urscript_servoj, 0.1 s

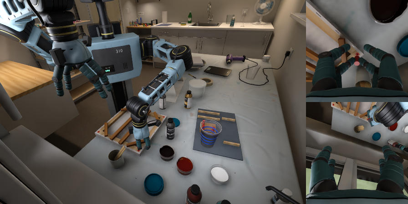R joints 138 18 -122 67 136 -98 -21, 509 -124 407, 0 0 -100, 50 87 0, 112, tips 19 -66 131, 19 66 131, -19 66 131, -19 -66 131. L joints 92 15 -111 83 97 -70 -118, 472 22 58, -4 -1 -100, 100 -8 -3, 29, tips 18 23 131, 19 -23 131, -19 -10 129, -19 10 128. Torso joints 641. Base. Camera 917 -56 602, -78 25 -57, 35 94 -6
servoj([2.4082, 0.3072, -2.1233, 1.1632, 2.3687, -1.7025, -0.3653]) # right
rq_move(0) # right
set_thumb([0.019, -0.066, 0.131]) # right
set_index([0.019, 0.066, 0.131]) # right
set_middle([-0.019, 0.066, 0.131]) # right
set_ring([-0.019, -0.066, 0.131]) # right
servoj([1.6092, 0.2535, -1.9309, 1.4560, 1.6876, -1.2304, -2.0543]) # left
rq_move(188) # left
set_thumb([0.018, 0.023, 0.131]) # left
set_index([0.019, -0.023, 0.131]) # left
set_middle([-0.019, -0.010, 0.129]) # left
set_ring([-0.019, 0.010, 0.128]) # left
set_torso([0.641])
set_base([0.000, 0.000, 0.0000])

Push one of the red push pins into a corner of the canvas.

servoj([1.5900, 0.2460, -1.9378, 1.4430, 1.6739, -1.2158, -2.0554]) # left
set_thumb([0.018, 0.023, 0.130]) # left
set_middle([-0.019, 0.010, 0.118]) # left
set_ring([-0.019, -0.010, 0.117]) # left
